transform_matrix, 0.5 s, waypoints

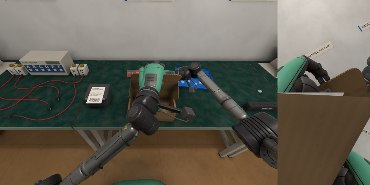R 582 -120 77, 21 40 -89, 1 91 42, 0, tips 16 42 124, 24 52 125, 7 50 125, -10 41 60, -22 40 55. L 459 -99 266, 74 -28 -61, -62 7 -78, 14, tips 15 -32 124, 24 -61 126, 6 -61 125, -10 -40 66, -21 -39 59. Base. Head -3 43. Camera 113 -4 552, 67 -4 -74, -5 -100 0
right matrix: -0.977 0.013 0.211 0.582 0.099 0.910 0.403 -0.120 -0.186 0.415 -0.890 0.077; gripper: 0.000; thumb: 0.016 0.042 0.124; index: 0.024 0.052 0.125; middle: 0.007 0.050 0.125; ring: -0.010 0.041 0.060; little: -0.022 0.040 0.055
left matrix: -0.263 -0.621 0.738 0.459 -0.957 0.071 -0.281 -0.099 0.122 -0.781 -0.613 0.266; gripper: 0.014; thumb: 0.015 -0.032 0.124; index: 0.024 -0.061 0.126; middle: 0.006 -0.061 0.125; ring: -0.010 -0.040 0.066; little: -0.021 -0.039 0.059
base: 0.000 0.000 0.000
head: -0.050 0.758

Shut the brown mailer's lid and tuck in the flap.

right matrix: -0.978 0.014 0.210 0.576 0.099 0.909 0.404 -0.120 -0.185 0.416 -0.890 0.076; thumb: 0.016 0.045 0.124; index: 0.024 0.051 0.125; middle: 0.006 0.049 0.125; little: -0.021 0.040 0.054
left matrix: -0.290 -0.371 0.882 0.455 -0.954 0.042 -0.296 -0.098 0.073 -0.928 -0.366 0.256; gripper: 0.001; thumb: 0.015 -0.039 0.124; index: 0.024 -0.056 0.125; middle: 0.007 -0.052 0.125; ring: -0.010 -0.040 0.065; little: -0.021 -0.040 0.059
head: -0.053 0.758
